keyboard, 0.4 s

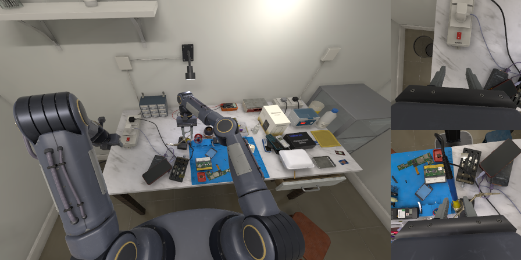R -44 688 526, 3 91 -41, -100 0 -8, 34. L -429 659 444, -7 94 33, 99 4 11, 50. Base. Head -6 50. Camera 827, 0 77 64, 100 0 0

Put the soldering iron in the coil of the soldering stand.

R> d34 r32 s3 z13
